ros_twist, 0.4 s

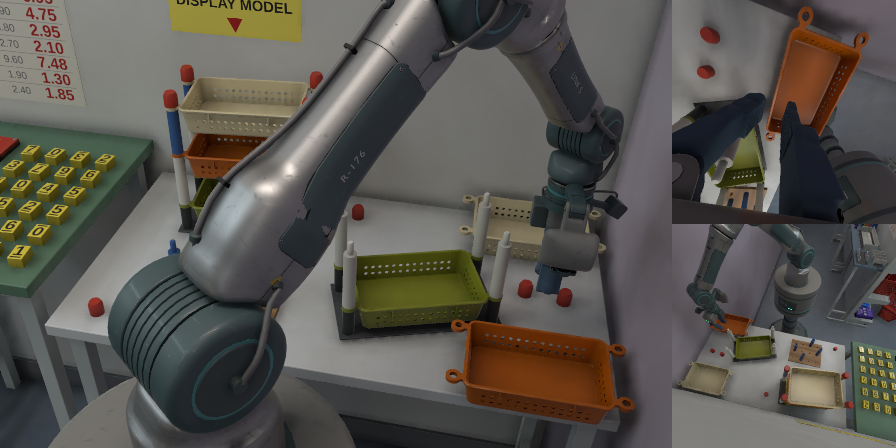R 545 -246 151, -11 -2 -99, -97 -23 11, 24. Base. Camera -328 -318 849, 73 35 -59, 45 -90 1

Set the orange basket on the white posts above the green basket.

twist: {linear: {x: -0.002, y: -0.004, z: -0.109}, angular: {x: -0.01, y: 0.02, z: 0.02}}
gripper: {position: 0.024}
cmd_vel: {linear: {x: 0.000, y: 0.000}, angular: {z: 0.000}}
